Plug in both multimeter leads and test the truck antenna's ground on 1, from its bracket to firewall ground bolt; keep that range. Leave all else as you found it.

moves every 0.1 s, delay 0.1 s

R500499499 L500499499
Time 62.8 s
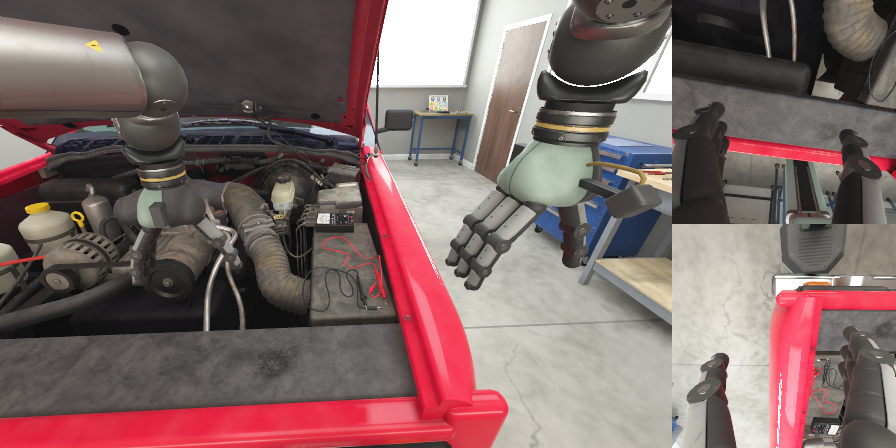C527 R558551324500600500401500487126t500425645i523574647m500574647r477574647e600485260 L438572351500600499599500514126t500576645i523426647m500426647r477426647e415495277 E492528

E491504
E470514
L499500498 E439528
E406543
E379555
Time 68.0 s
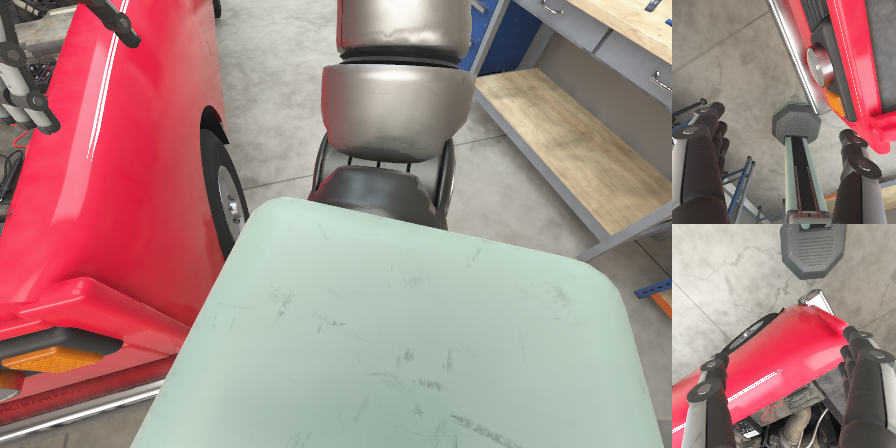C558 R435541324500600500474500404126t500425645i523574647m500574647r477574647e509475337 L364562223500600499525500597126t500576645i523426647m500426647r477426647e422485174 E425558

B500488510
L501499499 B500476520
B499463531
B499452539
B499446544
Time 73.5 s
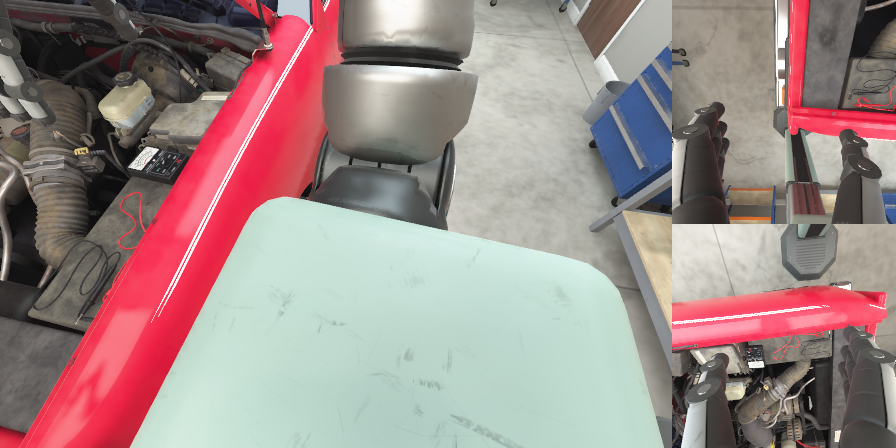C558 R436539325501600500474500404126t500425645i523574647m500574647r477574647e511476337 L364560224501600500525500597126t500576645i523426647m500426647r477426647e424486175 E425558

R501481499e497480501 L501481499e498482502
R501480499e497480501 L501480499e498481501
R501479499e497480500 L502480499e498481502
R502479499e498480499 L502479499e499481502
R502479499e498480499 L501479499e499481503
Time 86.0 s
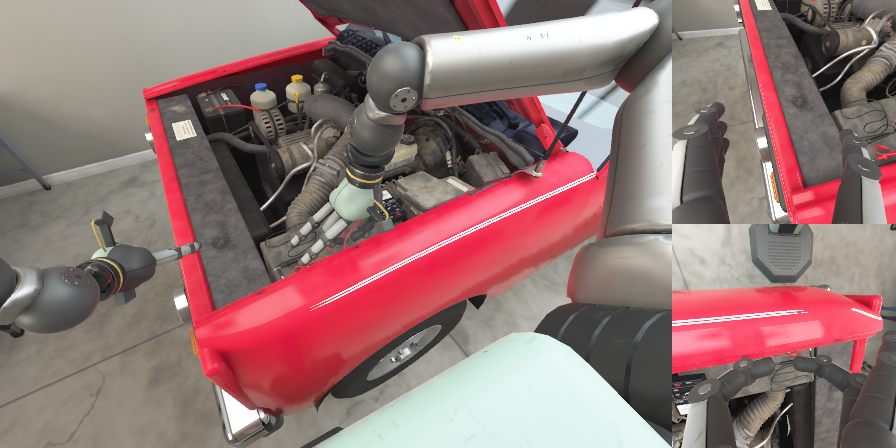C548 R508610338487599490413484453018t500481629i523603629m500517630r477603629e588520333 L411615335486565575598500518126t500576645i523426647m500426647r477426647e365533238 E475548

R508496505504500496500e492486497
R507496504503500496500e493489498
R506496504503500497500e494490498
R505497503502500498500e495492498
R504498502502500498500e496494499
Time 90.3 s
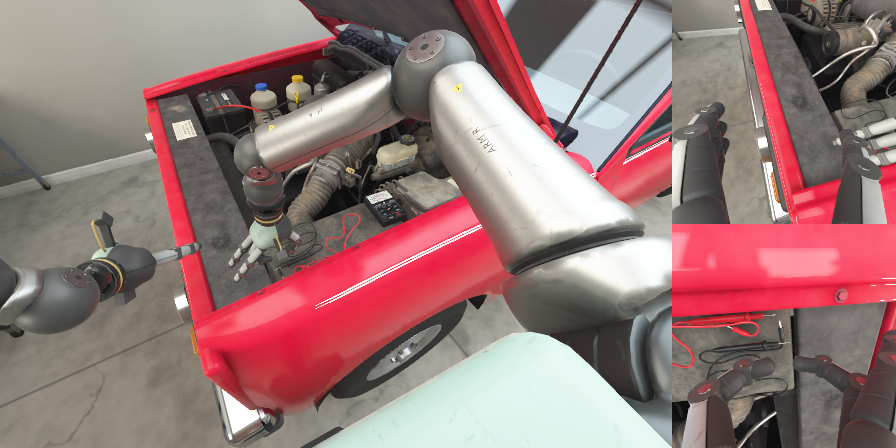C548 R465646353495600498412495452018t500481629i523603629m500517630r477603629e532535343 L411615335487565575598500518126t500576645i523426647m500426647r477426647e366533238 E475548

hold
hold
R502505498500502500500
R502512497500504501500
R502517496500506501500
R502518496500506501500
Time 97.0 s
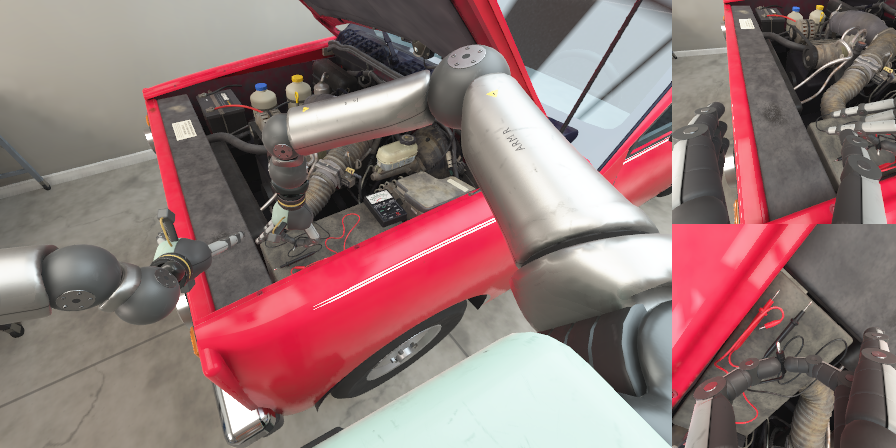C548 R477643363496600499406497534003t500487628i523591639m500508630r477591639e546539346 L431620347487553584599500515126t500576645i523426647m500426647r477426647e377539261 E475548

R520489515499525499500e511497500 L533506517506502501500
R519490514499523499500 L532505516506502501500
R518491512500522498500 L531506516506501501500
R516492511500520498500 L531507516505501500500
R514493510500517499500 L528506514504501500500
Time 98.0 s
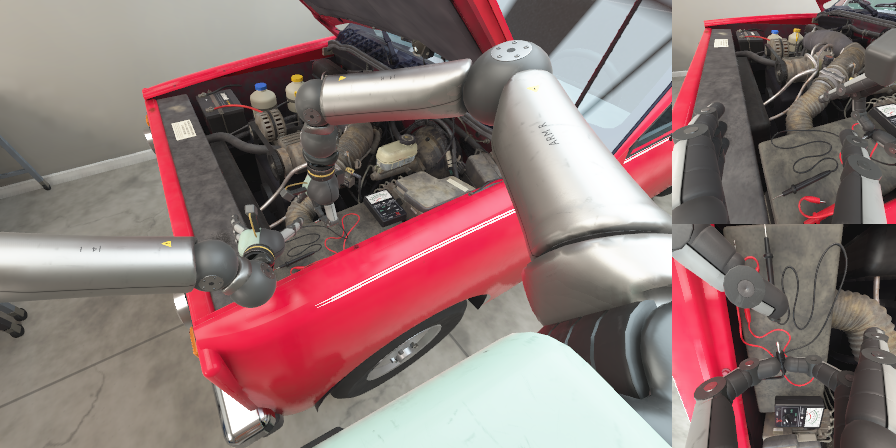C548 R493634376499600500451500587003t500487628i523591639m500508630r477591639e557538346 L461627364489541591599500512126t500576645i523426647m500426647r477426647e400552284 E475548

L506501502
hold
L500499498
hold
hold
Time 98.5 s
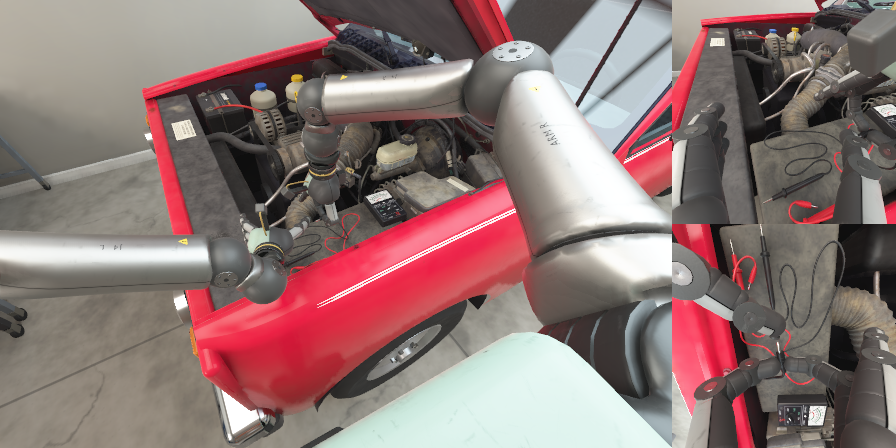C548 R494634376499600500452500588003t500487628i523591639m500508630r477591639e557538346 L464628366489541591599500512126t500576645i523426647m500426647r477426647e403554286 E475548

hold
L500498498
R498499498 L499498497
L499498497
hold
hold
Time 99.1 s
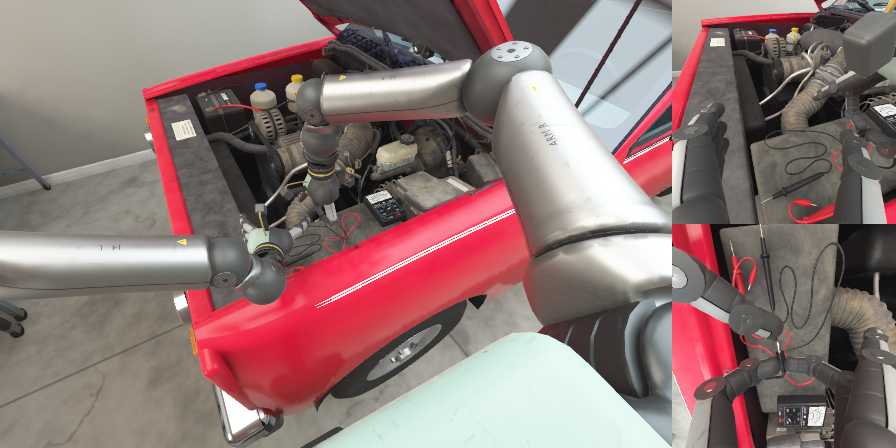C548 R493634376499600500452500588003t500487628i523591639m500508630r477591639e557538346 L464628365489541591599500512126t500576645i523426647m500426647r477426647e402554286 E475548

hold
L502499500
L504499501
L506500502
L508500503
L509500504
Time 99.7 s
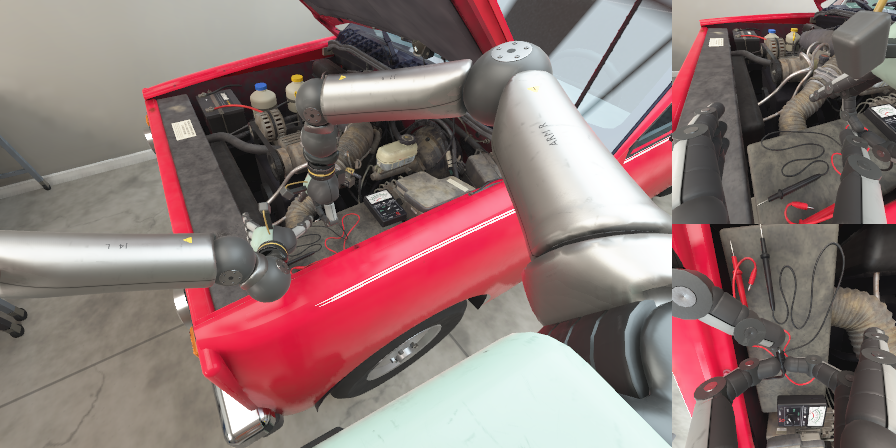C548 R493634376499600500452500588003t500487628i523591639m500508630r477591639e557538346 L467628367489541591599500512126t500576645i523426647m500426647r477426647e404556287 E475548

L508501504
L505503502
L501506500
L499508498
L499509498
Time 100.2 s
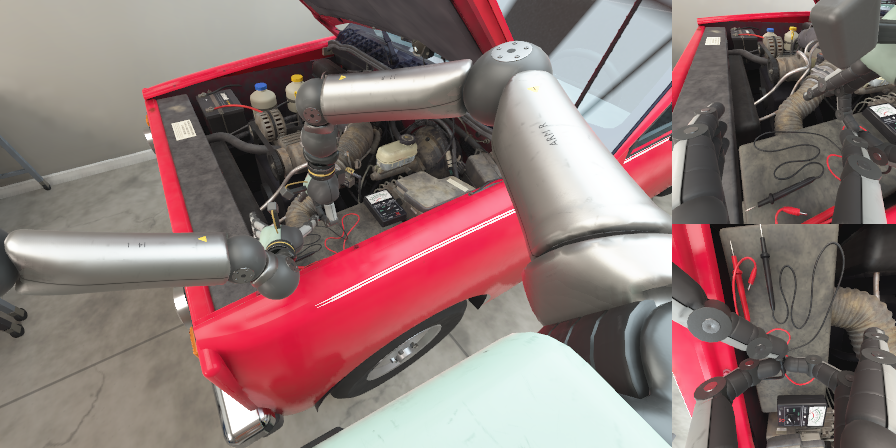C548 R493634376499600500452500588003t500487629i523591639m500508630r477591639e557538346 L469631369489541591599500512126t500576645i523426647m500426647r477426647e408557289 E475548

L500509498
Rt500503499 L501509499
L502507500
Rt500502499m500497499 L503505500
Rt500502499 L502503500
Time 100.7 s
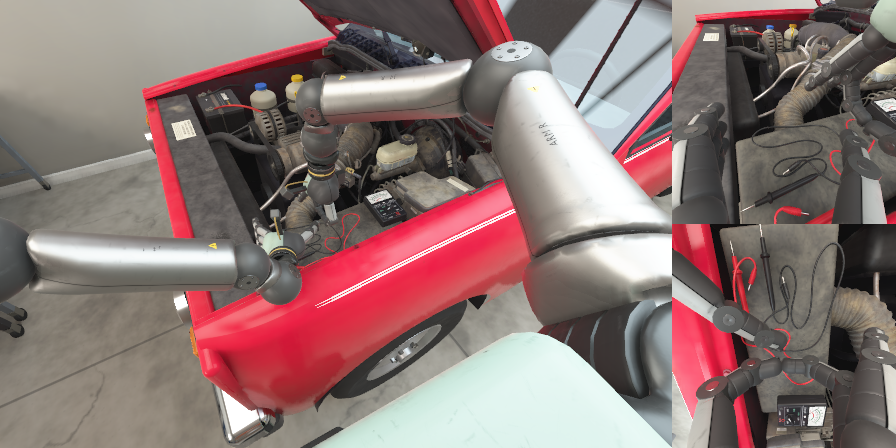C548 R493634376499600500452500588000t500489628i523591639m500504628r477591639e557538346 L470636369489540591599500512126t500576645i523426647m500426647r477426647e411558290 E475548

L501502499
Rt500502499
hold
hold
Rt500501500i500501499m500499500r500501499
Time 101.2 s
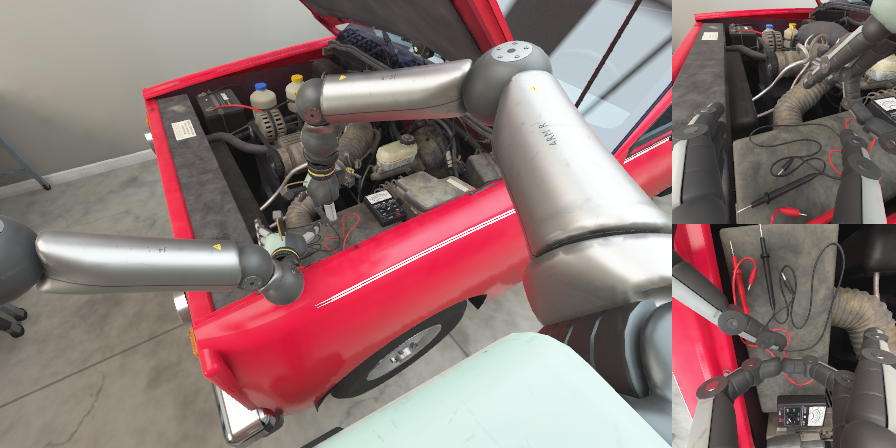C548 R493634376499600500452500588000t500490628i523591639m500504629r477591639e557538346 L470636369489540591599500512126t500576645i523426647m500426647r477426647e412558290 E475548

Ri500502498r500502498 L498498498
Rt500499500i500504497m500502501r500504497 L491497494
Rt500496500i500508494m500508501r500508494 L483495489
Rt500493501i500510492m500511501r500510492 L475493485
L470491482
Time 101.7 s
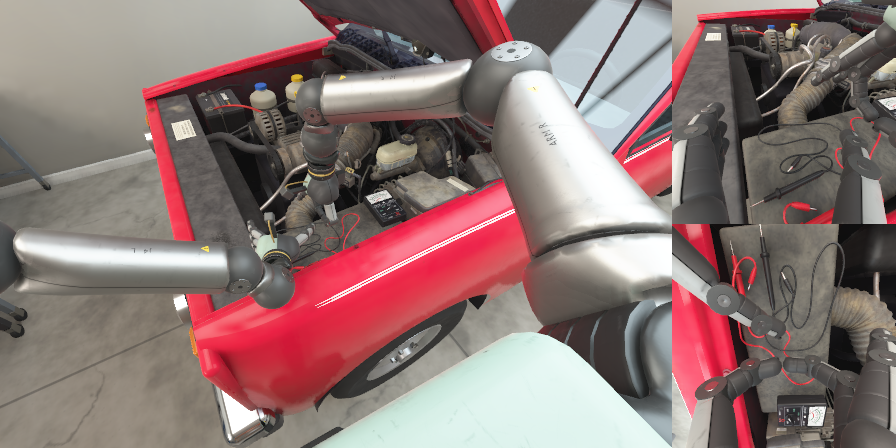C548 R493634376499600500452500588006t500486628i523598633m500510630r477598633e557538346 L464635366489541591599500512126t500576645i523426647m500426647r477426647e406553288 E475548

R495500497500497500500 L465490479
R492502496500493500500t500498500 L462490477
R489505495500490500500 L461490477e487463487
R486506494501489499500 L462490477e493462488
R484506493501488499500 L466491480e487475485
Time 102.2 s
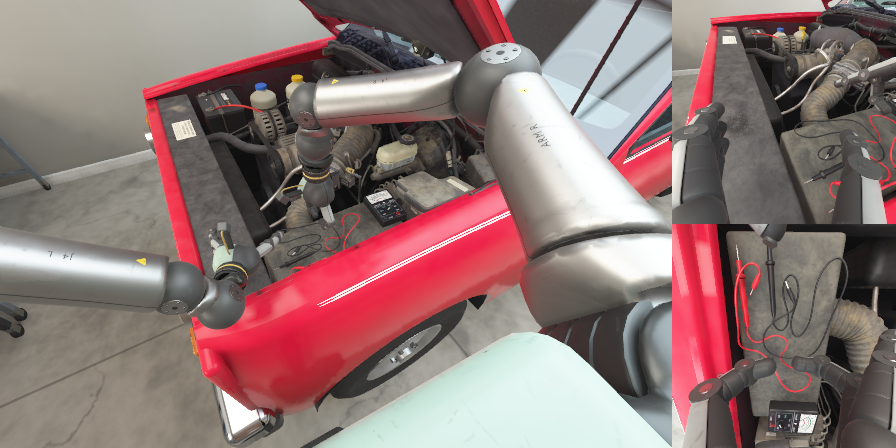C548 R489637375500600500441500581015t500483629i523602630m500516630r477602630e552539346 L444630354489541591599500512126t500576645i523426647m500426647r477426647e399534282 E475548

R484507493500487500500 L471492482e465502474
R482510493501486501500 L473493484e451521465
R480512492502487502500 L473494485e457523465
R482513492502488502500 L478494488e470515472
R485513493503489503500 L484495490e479510478
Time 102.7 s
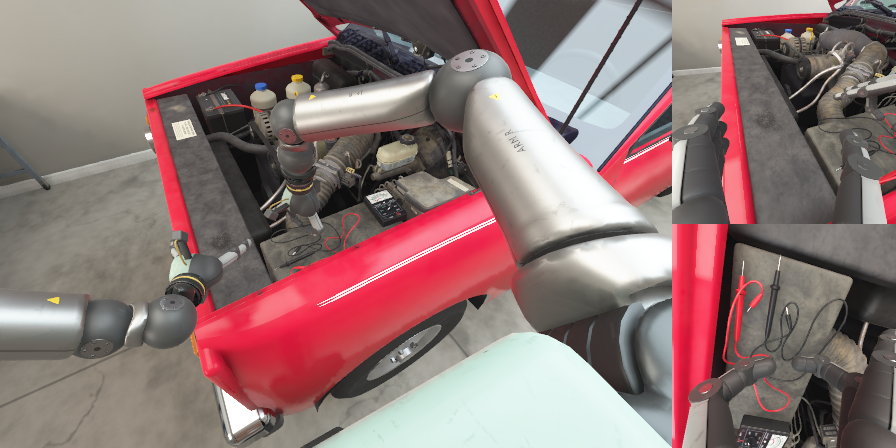C548 R480642372498600501425498566015t500483629i523602630m500516630r477602630e546541346 L431627347489541591599500512126t500576645i523426647m500426647r477426647e383538269 E475548

R489512495503491503500 L492496494e488507486
R491510495502493502500
R494507496501495502500
L501500499
hold
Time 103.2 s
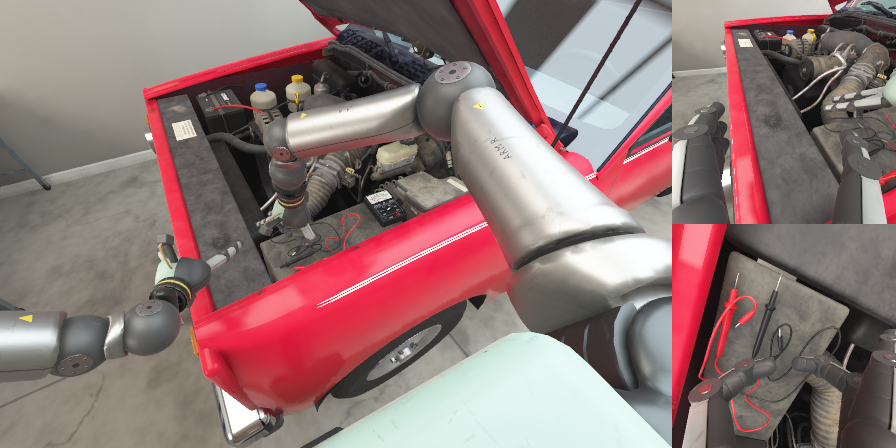C548 R474648370494600504416493554015t500483629i523602630m500516630r477602630e543544346 L427626345489541591599500512126t500576645i523426647m500426647r477426647e377541262 E475548

hold
hold
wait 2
R502499500 L502500499
hold
hold
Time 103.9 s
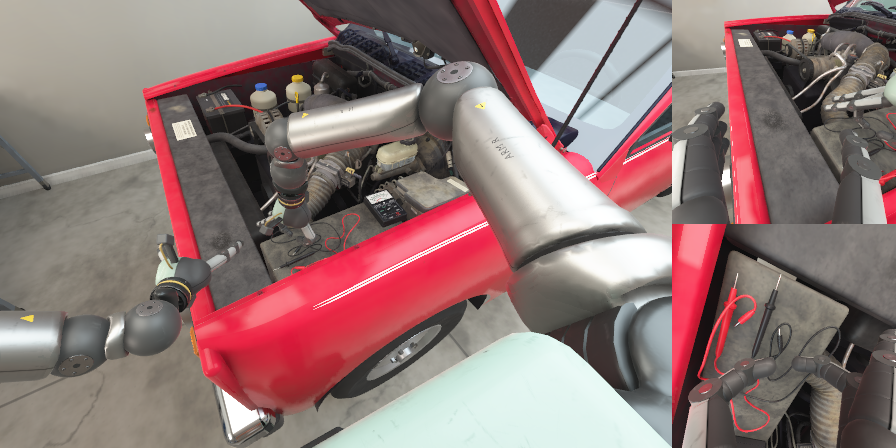C548 R474648370494600504417493555015t500483629i523602630m500516630r477602630e543544346 L428626345489541591599500512126t500576645i523426647m500426647r477426647e377541263 E475548

hold
R500502499499503498500
R501506499497507496500
R501509499496511495500
R500510500495512495500
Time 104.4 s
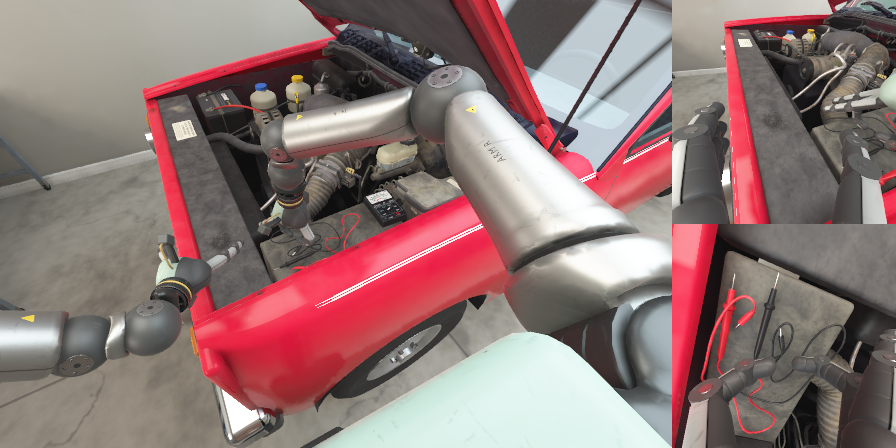C548 R475650370498600501421498561015t500483629i523602630m500516630r477602630e540545346 L428626345489541591599500512126t500576645i523426647m500426647r477426647e377541263 E475548

R501511500495513495500
R502513500496512495500
R501514499497507497500
R501513499499502499500
R502511499
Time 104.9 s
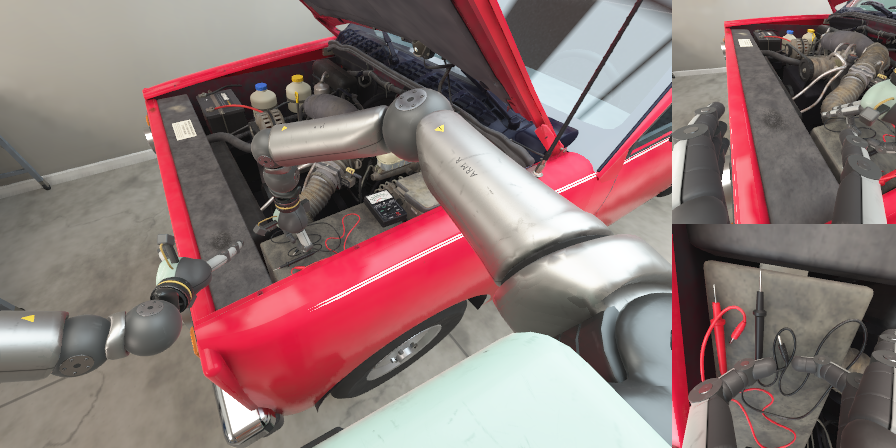C548 R475657370505600493433509574015t500483629i523602630m500516630r477602630e531552344 L428626345489541591599500512126t500576645i523426647m500426647r477426647e377541262 E475548

R502509499
R501505499
hold
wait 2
R501500499
R502502499
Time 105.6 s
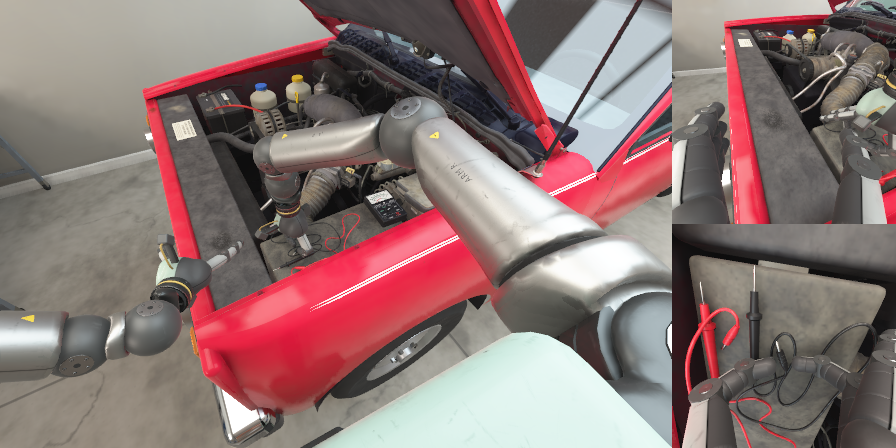C548 R475660371505600494433508574015t500483629i523602630m500516630r477602630e530555344 L428626345489541591599500512126t500576645i523426647m500426647r477426647e377541263 E475548

R502504498500501500500
R501505499
R501499499500500500500
Rt500499501m500501501
hold
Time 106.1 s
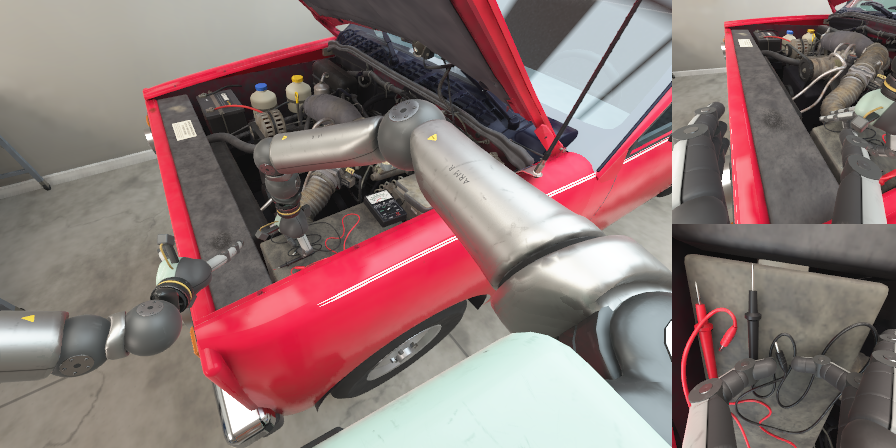C548 R475661371506600494434508574015t500483628i523602630m500515630r477602630e530555344 L428626345489541591599500512126t500576645i523426647m500426647r477426647e377541263 E475548

hold
R501499498
hold
hold
hold
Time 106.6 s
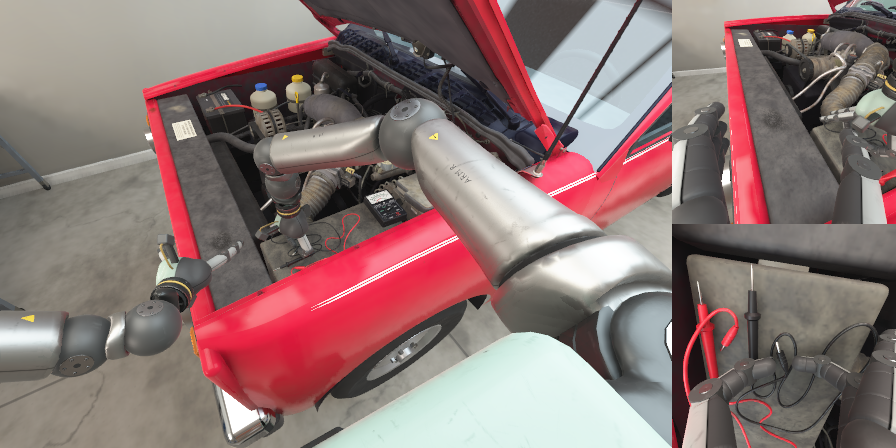C548 R475661371506600494434508574016t500482629i523602630m500516631r477602630e530555344 L428626345489541591599500512126t500576645i523426647m500426647r477426647e377541263 E475548

R501500499
R501501499
hold
R501501498t500503500m500497500
Rt500505500m500495500
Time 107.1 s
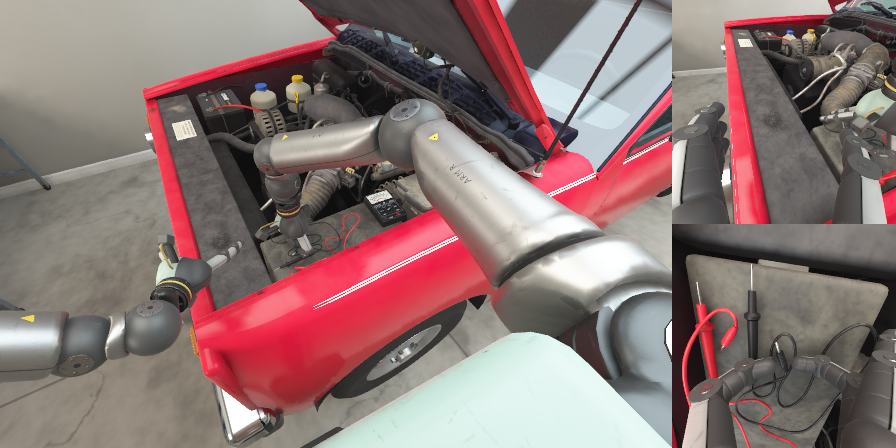C548 R475661371506600494434508574016t500482629i523602630m500516630r477602630e530555344 L428626345489541591599500512126t500576645i523426647m500426647r477426647e377541263 E475548

hold
Rt500504500m500495500
Rt500503500m500495500
Rt500504500m500495500
Rm500495500
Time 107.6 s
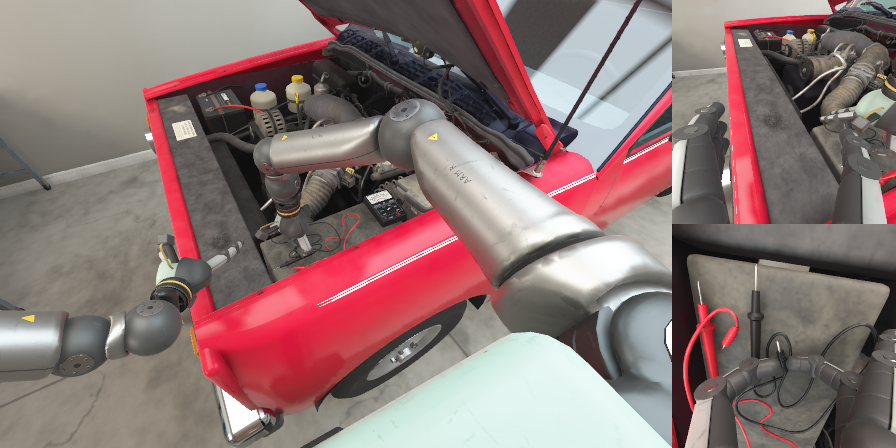C548 R475661371506600494434509574005t500487629i523602630m500509631r477602630e530555344 L428626345489541591599500512126t500576645i523426647m500426647r477426647e377541263 E475548

Rt500501500m500497499
Rt500503498i500498501m500494496r500498501
Rt500504498i500494505m500493496r500494505
Ri500492506m500493496r500492506
Rt500504498i500494505r500494505
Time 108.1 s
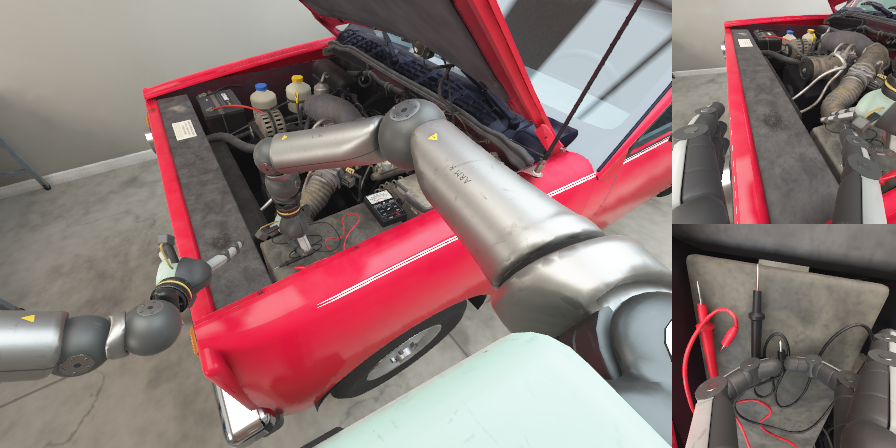C548 R475661371506600494434508574002t500488629i523597634m500508631r477596635e530555344 L428626345489541591599500512126t500576645i523426647m500426647r477426647e377541263 E475548

Ri500494504r500496503
Ri500495504r500498501
hold
R502500498i500496503
Rt500501499i500501499m500498498r500506496
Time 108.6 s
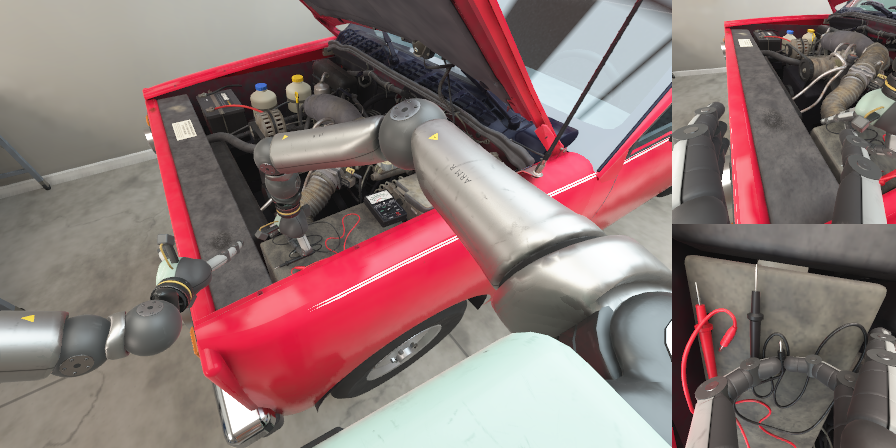C548 R475661371505600494434508575002t500488629i523595636m500508631r477589640e530555344 L428626345489541591599500512126t500576645i523426647m500426647r477426647e377541263 E475548

Rt500500499i500504497m500502499r500511492
Rt500495500m500507500
R501499499t500492501i500507494m500511500r500506495
Rt500491501m500509500r500505496
Rt500494500i500504497m500505500
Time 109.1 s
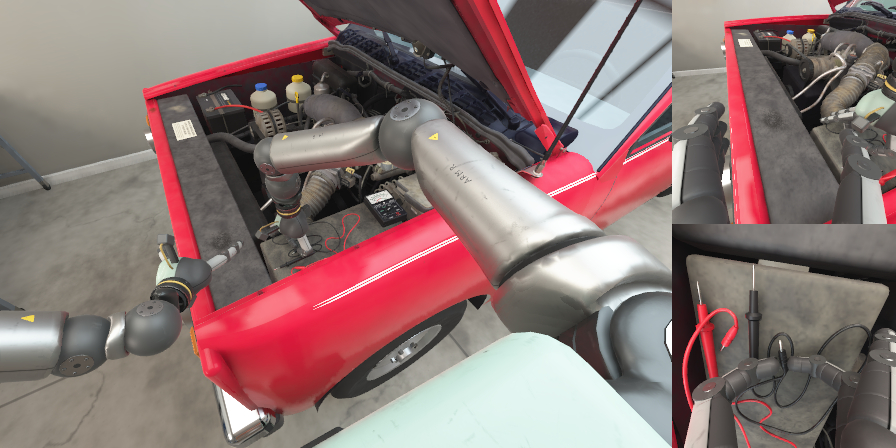C548 R475661371506600494434508574014t500483629i523600631m500515630r477599632e530555344 L428626345489541591599500512126t500576645i523426647m500426647r477426647e377541263 E475548

Rt500498500m500501500
hold
R501496498t500501500
R501494498t500504500m500497500
R501493499t500503499i500499500m500498499
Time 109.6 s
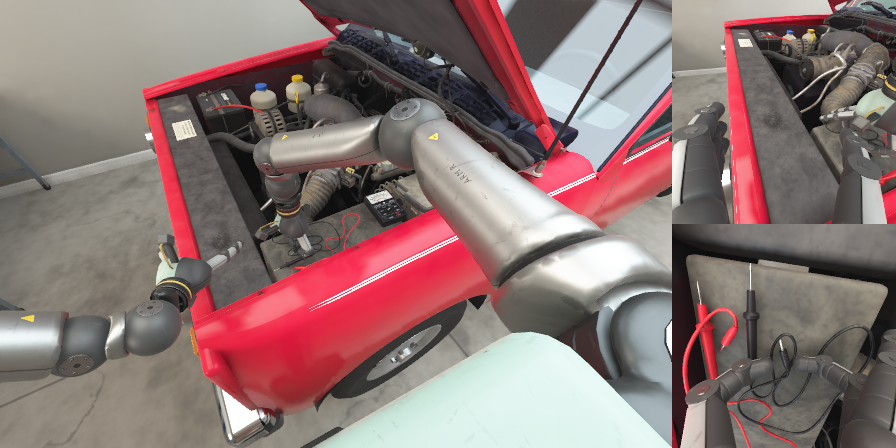C548 R475660371506600494434508574020t500480629i523603629m500517630r477602629e530555344 L428626345489541591599500512126t500576645i523426647m500426647r477426647e377541262 E475548

R501494499t500504499i500495504m500496498r500497503
Rt500502500i500501500m500498500r500500499
Rt500499500i500501499m500499500r500499500
Rt500499501i500502498m500501502r500502498
Rt500502500i500501499m500498501
